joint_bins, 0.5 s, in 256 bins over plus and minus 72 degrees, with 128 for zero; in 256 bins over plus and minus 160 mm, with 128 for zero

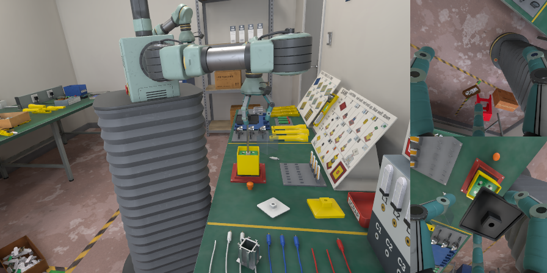R joints 92 49 -91 134 -123 109 78, 356 -201 243, -2 0 -100, -87 49 2, 90, tips 0 -50 147, 48 25 147, -48 25 147. L joints 151 82 -116 116 -136 158 -91, 304 450 432, 0 0 -100, 50 -87 0, 142, tips 0 82 147, 71 -41 147, -71 -41 147. Torso joints 430. Base. Camera -86 -995 532, 27 89 -37, 94 -32 -8

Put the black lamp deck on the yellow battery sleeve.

116 131 128 116 136 119 117 134 128 128 128 128 128 128 128 128 128 128 128 128 128 128 128 128 255 128 128 128 128 128 128 128 128 128 128 128 128 128
